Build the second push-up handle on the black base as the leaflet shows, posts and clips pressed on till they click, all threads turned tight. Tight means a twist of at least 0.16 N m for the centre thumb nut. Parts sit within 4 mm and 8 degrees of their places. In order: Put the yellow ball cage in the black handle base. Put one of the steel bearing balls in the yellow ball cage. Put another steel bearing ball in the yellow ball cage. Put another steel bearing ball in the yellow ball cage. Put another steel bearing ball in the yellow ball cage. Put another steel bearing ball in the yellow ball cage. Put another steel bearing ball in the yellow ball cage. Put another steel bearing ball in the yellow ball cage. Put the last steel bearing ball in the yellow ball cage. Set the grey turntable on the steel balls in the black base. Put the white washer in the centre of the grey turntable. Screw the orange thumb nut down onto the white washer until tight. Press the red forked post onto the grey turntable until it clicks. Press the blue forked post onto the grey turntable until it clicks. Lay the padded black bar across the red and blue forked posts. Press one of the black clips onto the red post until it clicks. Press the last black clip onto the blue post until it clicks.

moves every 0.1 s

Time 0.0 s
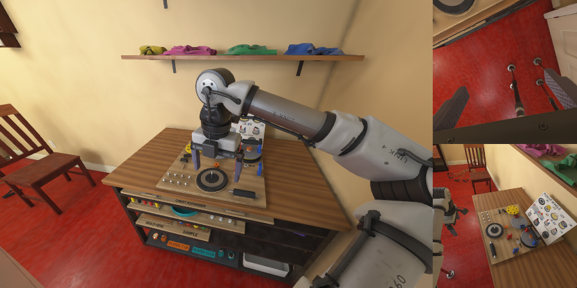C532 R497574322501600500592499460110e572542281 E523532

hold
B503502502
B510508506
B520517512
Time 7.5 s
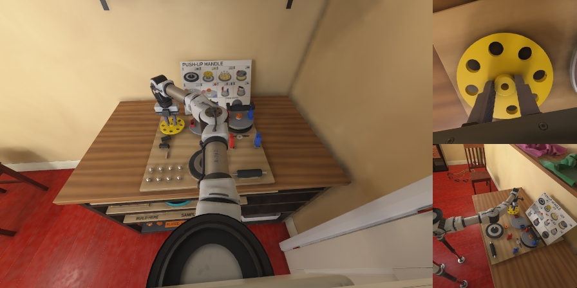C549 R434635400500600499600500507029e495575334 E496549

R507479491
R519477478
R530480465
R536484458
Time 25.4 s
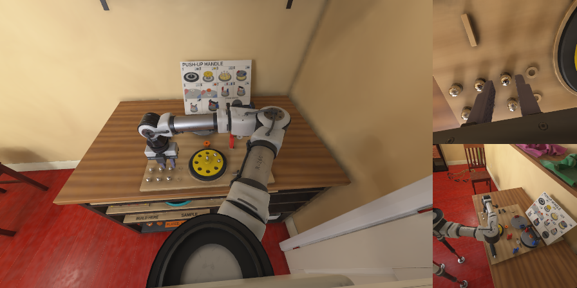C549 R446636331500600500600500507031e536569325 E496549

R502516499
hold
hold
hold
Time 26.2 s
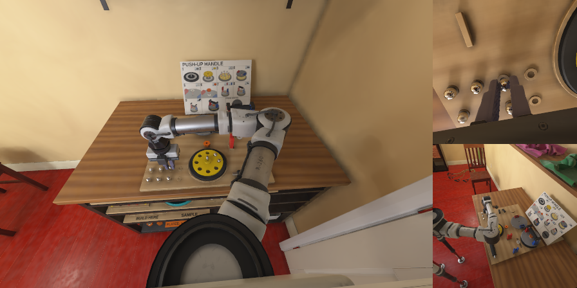C549 R447635331500600500600500507016e536570324 E496549

R526475499
R546481498
R557486498
R558490498e550501459
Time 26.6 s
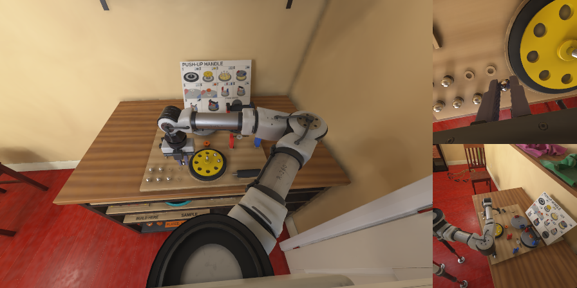C549 R466627330499600501600501507016e552566314 E496549

R558493498
R559496498
R559500498
R554506498
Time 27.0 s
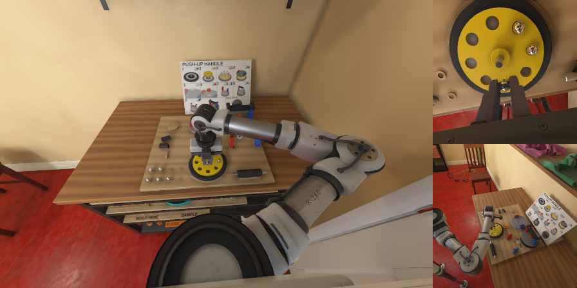C549 R490626329499600501600501507016e571567293 E496549

R534517499
R513526500
R502520500
hold
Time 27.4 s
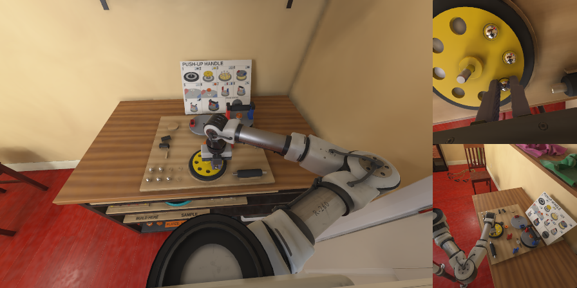C549 R496634329500600500600500507016e576572285 E496549

hold
hold
R499500501500500500510
hold
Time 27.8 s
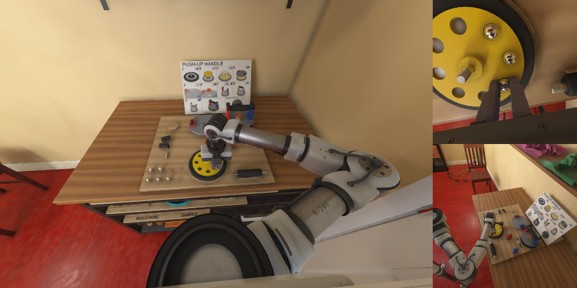C549 R496634329500600500600500507016e576572286 E496549

R500500500
hold
R500498500
R499488500
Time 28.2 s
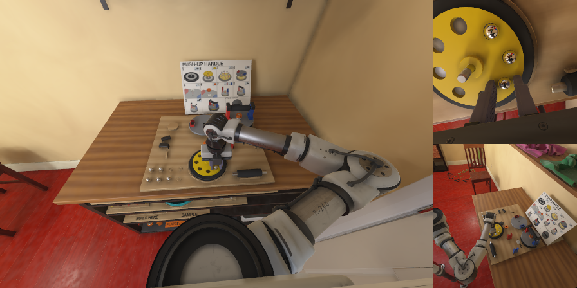C549 R496633329500600500600500507026e576571286 E496549

R496480499500500500505
R479484495
R459493492
R449501490
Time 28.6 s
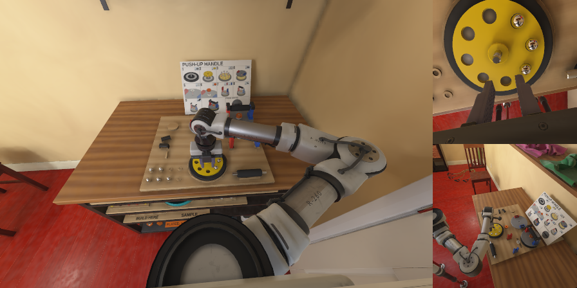C549 R485628327500600500600500507031e571568293 E496549

R447505489
R448506489
R448506489
R447507489e454504540
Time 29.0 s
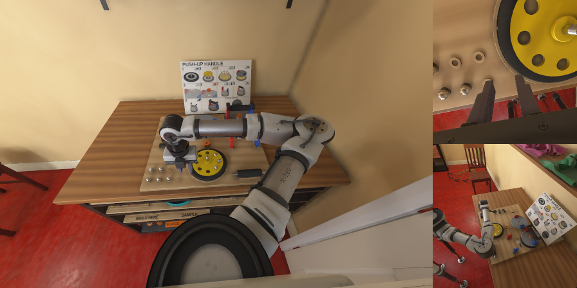C549 R463630322500600500600500507031e555567311 E496549

R449507489
R458505491
R469503493
R484502496
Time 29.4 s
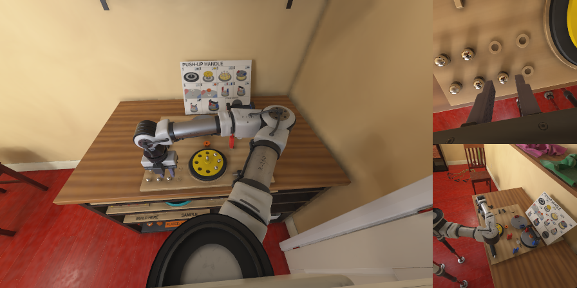C549 R447632318500600500600500507031e538568323 E496549

R495501499
hold
hold
R501512500
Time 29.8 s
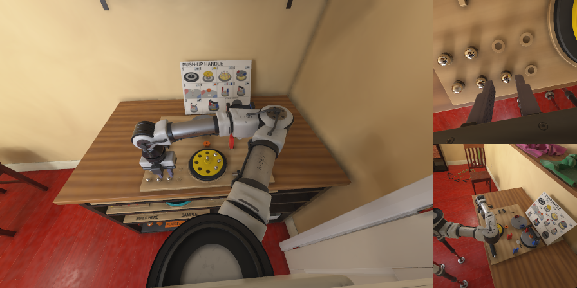C549 R447633319500600500600500507031e537568324 E496549

R502522499500500500470
R502517499
hold
R500500500
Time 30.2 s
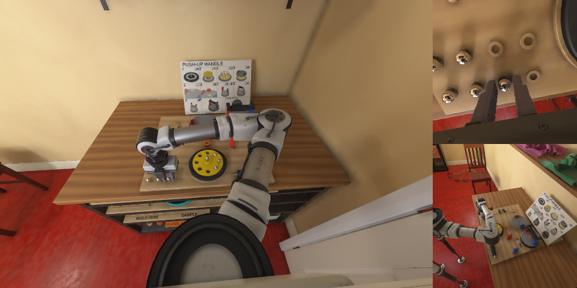C549 R447638318500600500600500507018e537571324 E496549

hold
hold
R500498500
R502487501
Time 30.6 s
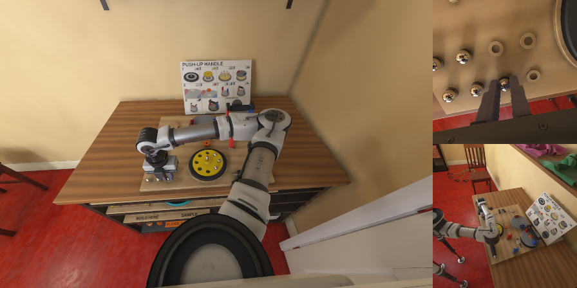C549 R447638318500600500600500507016e537571324 E496549

R506476505
R520475516
R535482528
R545488536
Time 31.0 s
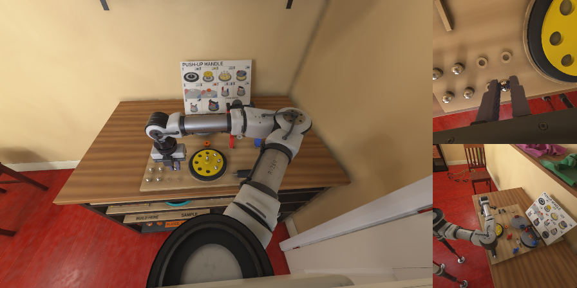C549 R457629327500600500600500507016e545567319 E496549

R546491537
R546493537
R546495536
R546499536e521508480
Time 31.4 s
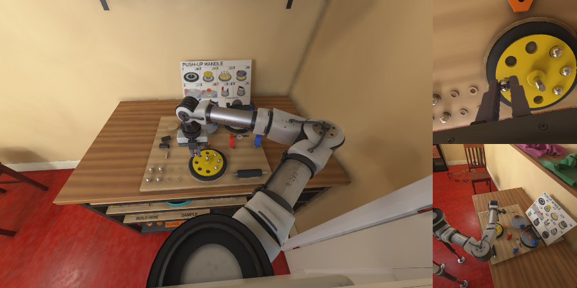C549 R477626342500600500600500507016e559567308 E496549

R541505533e518509483
R526517521
R511525508
R501519501
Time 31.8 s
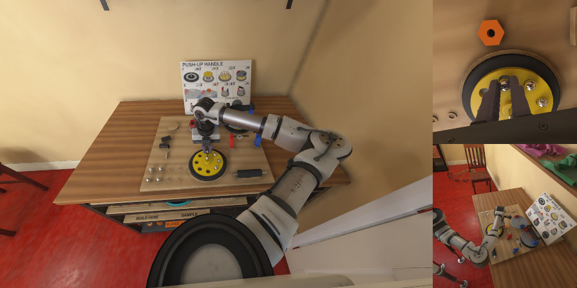C549 R486633350500600500600500507016e564571303 E496549

R500507500500500500500
hold
R500500500
hold
R499500500500500500510
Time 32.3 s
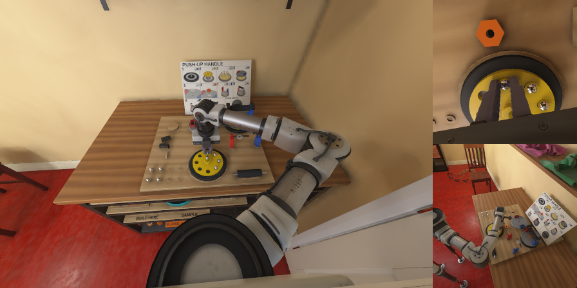C549 R486634350500600500600500507016e564572303 E496549

hold
hold
hold
R500494500
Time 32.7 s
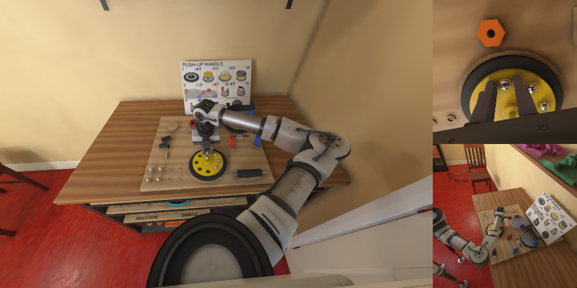C549 R486634350500600500600500507026e563572303 E496549

R499482500
R490477496500500500505
R470484489
R454495483
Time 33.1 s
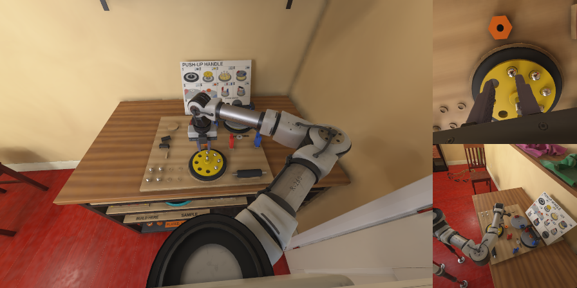C549 R480627348500600500600500507031e561568306 E496549

R447503480
R447506479
R447507479
R447508480
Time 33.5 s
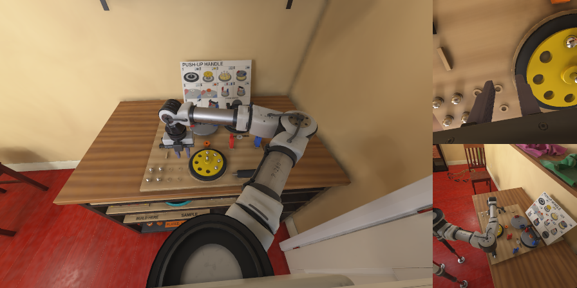C549 R458629339500600500600500507031e546568318 E496549

R446509480
R451508481
R461506485
R474504490
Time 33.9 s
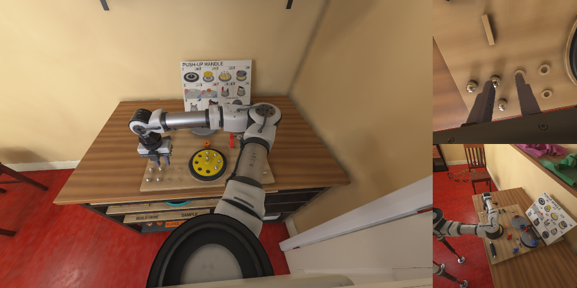C549 R439632331500600500600500507031e528568328 E496549

R488502495
R497501499
R500500500
hold
R500505500
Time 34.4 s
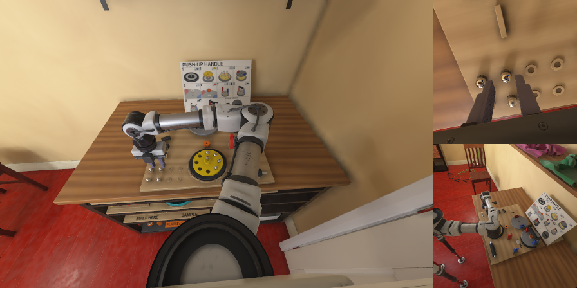C549 R435633330500600500600500507031e525569329 E496549

R501516500
R502520500500500500470e502513500
R501513499e502509500
Re501503500
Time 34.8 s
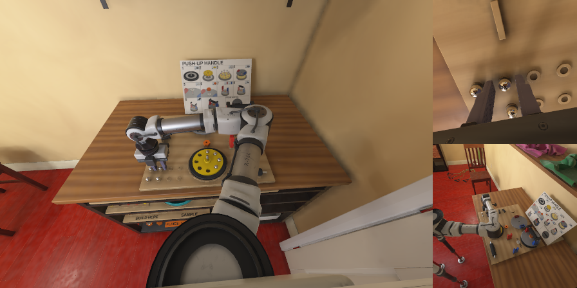C549 R436637330500600500600500507031e526571329 E496549

R500499500
hold
hold
R501494500
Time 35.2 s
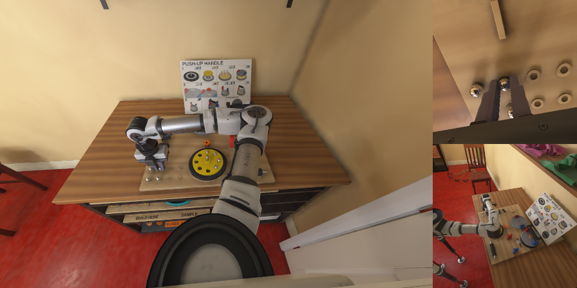C549 R436638330500600500600500507016e526571329 E496549

R503481500
R515474499
R537479497
R554487495
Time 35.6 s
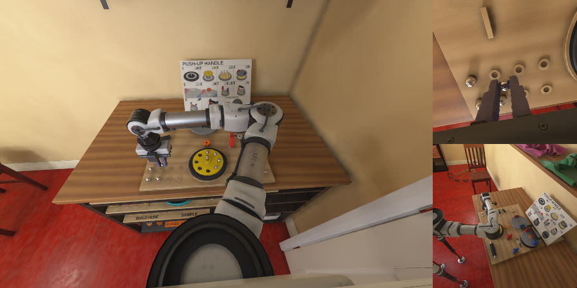C549 R443629329500600500600500507016e534567326 E496549

R560491494
R560492494
R560493494
R560495493
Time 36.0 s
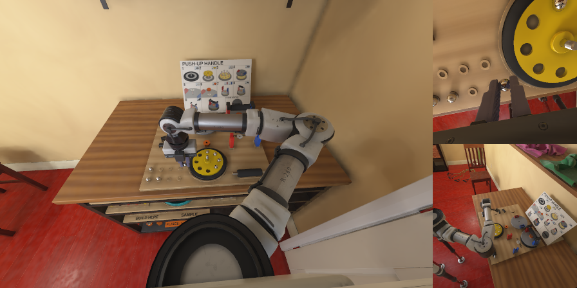C549 R468626327499600500600501507016e557565309 E496549

R559499494
R548508495
R527521497
R509525499
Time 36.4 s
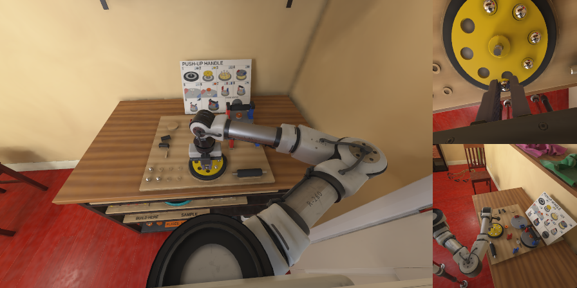C549 R487629325499600500600501507016e572569292 E496549

R501515500
hold
hold
hold
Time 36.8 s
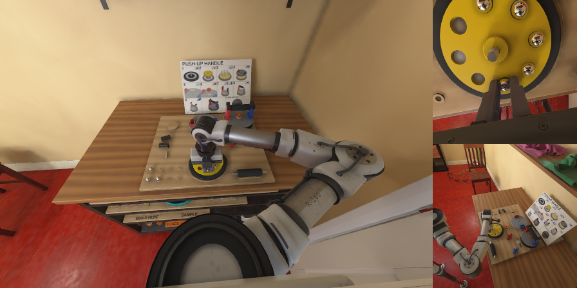C549 R488633325500600500600500507016e572570292 E496549

R500500500500500500510
R500500500
hold
hold
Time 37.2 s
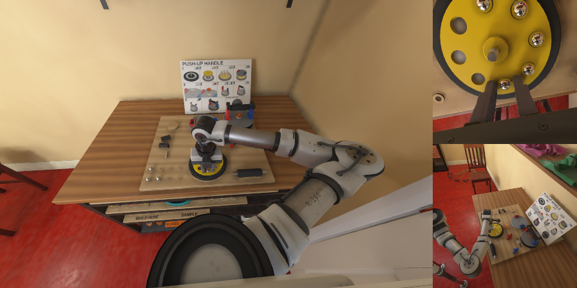C549 R488633325500600500600500507026e572570292 E496549

R499495500
R499484500
R489480499500500500505
R469487496
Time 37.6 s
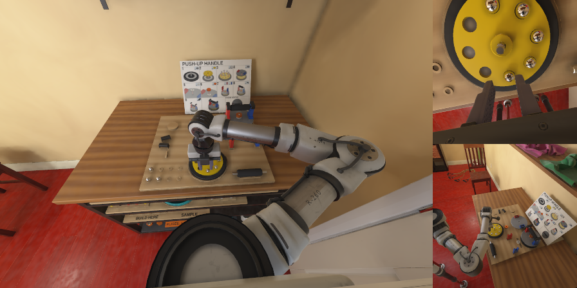C549 R484627324500600500600500507031e571567293 E496549

R453497494
R446503493
R446505493
R446506492
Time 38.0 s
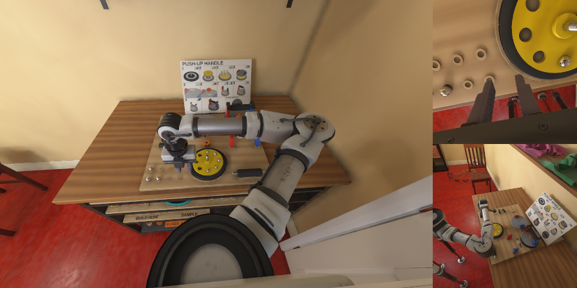C549 R462628321500600500600500507031e554565311 E496549

R446507492
R445507493
R451506493
R461505494
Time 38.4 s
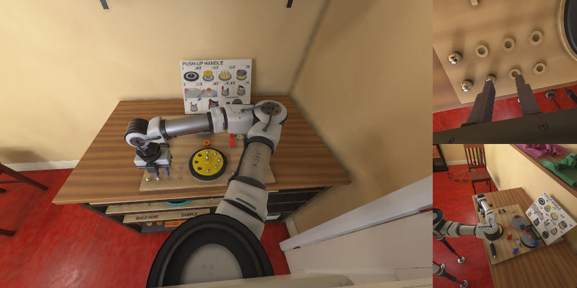C549 R441631318500600500600500507031e533565326 E496549

R474503496
R488501499
hold
hold
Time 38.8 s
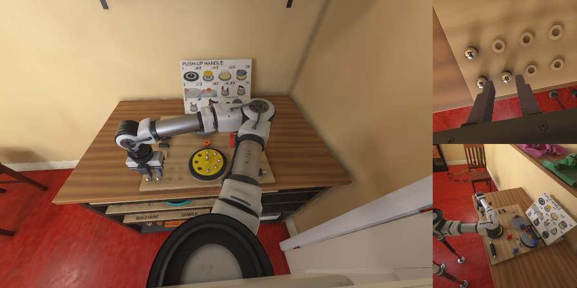C549 R436631318500600500600500507031e525566329 E496549

hold
R501512499
R502522499500500500470
R502518500
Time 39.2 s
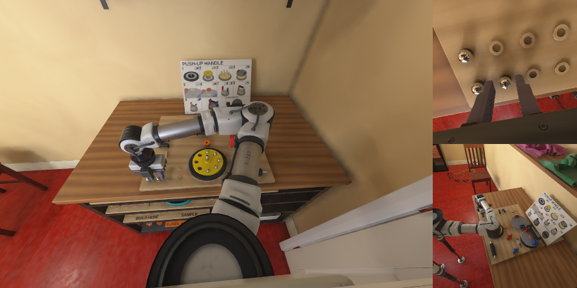C549 R437637317500600500600500507031e526568329 E496549

R501506500
hold
hold
hold
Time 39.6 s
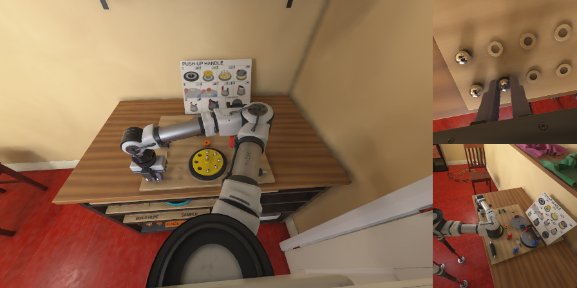C549 R437638317500600500600500507016e526569329 E496549

R500498500
R501487501
R506476504
R522477515
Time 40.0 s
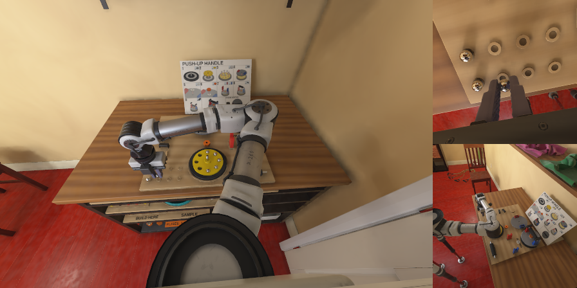C549 R439631319500600500600500507016e527566328 E496549

R538484526e539499482
R547490532e545503477
R548492532e543502475
R548493532e538498474
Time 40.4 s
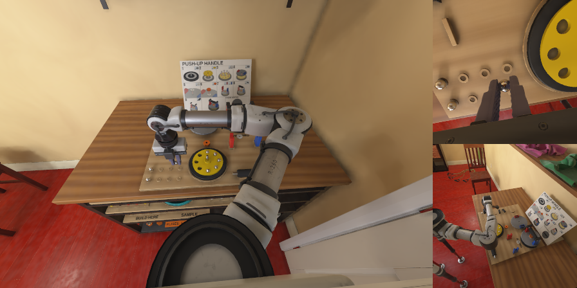C549 R458627332499600500600501507016e545566319 E496549

R548494532e534498474
R547498532e529501476
R543503530e523506480
R528515519
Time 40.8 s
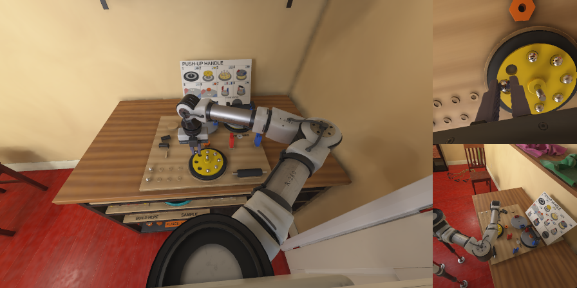C549 R476627345500600500600500506016e558567309 E496549

R511524507
R501519501
hold
hold
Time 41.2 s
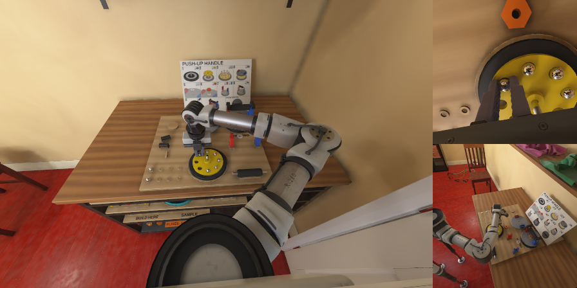C549 R477633345500600500600500507016e559570308 E496549

hold
R500500500500500500510
hold
hold
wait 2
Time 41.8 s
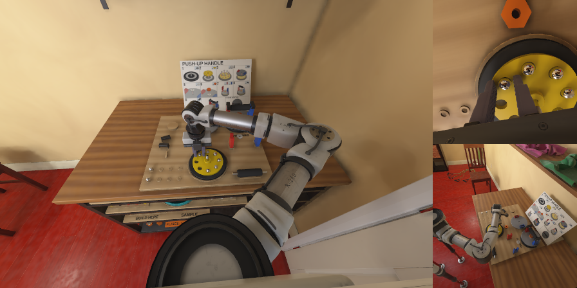C549 R477633345500600500600500507026e559570308 E496549

hold
R500498500
R499487500
R495476499500500500505
R477480493
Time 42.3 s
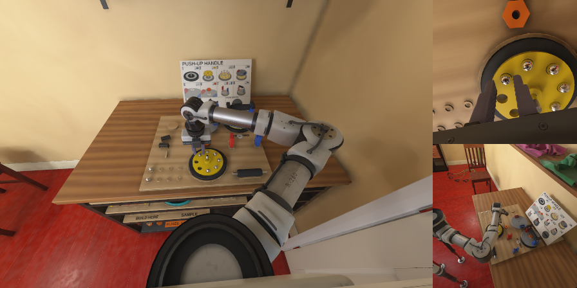C549 R477628345500600500600500507026e559567308 E496549

R458491487
R447501484
R445505483
R445507483
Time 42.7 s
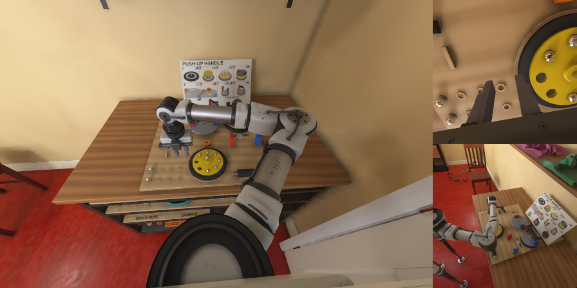C549 R457627339500600500600500507031e545565319 E496549

R445508483
R445509483
R446508484
R455507487
